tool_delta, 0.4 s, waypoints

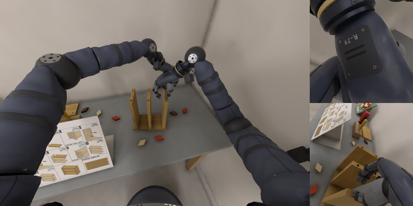R 40 376 399, 0 100 0, -99 0 17, 20, tips 16 29 124, 23 64 126, 6 65 125, -10 40 66, -21 39 60. L 77 375 478, 0 100 0, -98 0 -18, 21, tips 15 -29 125, 24 -64 125, 6 -65 125, -10 -40 66, -21 -39 60. Base. Head 0 47. Camera 670, 0 73 68, 100 0 0

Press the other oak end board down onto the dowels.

R498500514500501500499t500500500i500500500m500500500r500500500l500500499 L499499514500500499499t501500499m500500500r500500500l500500500 B500500500
